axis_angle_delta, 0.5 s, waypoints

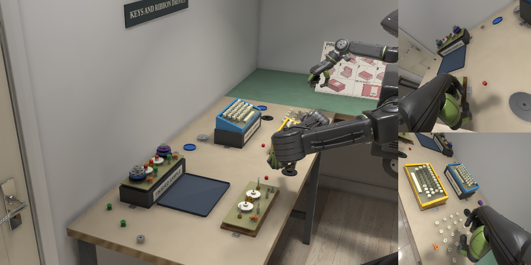R 385 -559 994, 1 0 -100, 86 50 0, 10, tips 17 29 106, 17 65 108, 6 43 74, -10 40 66, -21 39 59. L 383 107 888, 0 1 -100, -90 -43 0, 9, tips 17 -30 106, 18 -64 108, 7 -44 74, -10 -40 66, -21 -39 59. Base. Camera 87 1541 1687, 36 -84 -41, -92 -40 0

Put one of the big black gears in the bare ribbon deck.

right position: 0.0 0.0 0.0; rotation: 0.81 -0.57 -0.13 0.1; gripper: 1.0; thumb: 0.0 0.0 0.0; index: 0.0 0.0 0.0; middle: 0.0 0.0 0.0; ring: 0.0 0.0 0.0; little: 0.1 0.0 0.0
left position: -0.4 -10.9 -4.2; rotation: 0.01 0.03 -1.00 13.7; gripper: 1.0; thumb: 0.0 0.0 0.0; index: 0.0 0.0 0.0; middle: 0.0 0.0 0.0; ring: 0.0 0.0 0.0; little: 0.0 0.0 0.0
base: 0.0 0.0 0.0
